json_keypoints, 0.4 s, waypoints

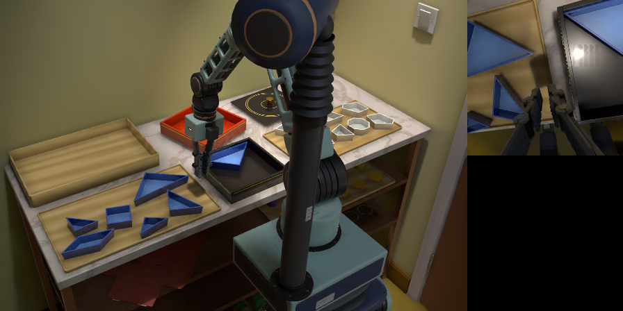R 465 39 910, 0 8 -100, 6 -99 -8, 13. Base. Camera -622 629 1830, 69 -44 -58, -54 -84 1
{"arm": {"points": [465.0, 29.1, 1029.9, 464.0, 55.2, 911.6, 466.0, 22.3, 908.9]}, "base": [0.0, 0.0, 0.000]}

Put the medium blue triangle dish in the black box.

{"arm": {"points": [444.0, 104.0, 1011.9, 434.0, 128.8, 893.8, 446.7, 98.5, 890.9]}, "base": [-0.1, -0.2, 0.000]}
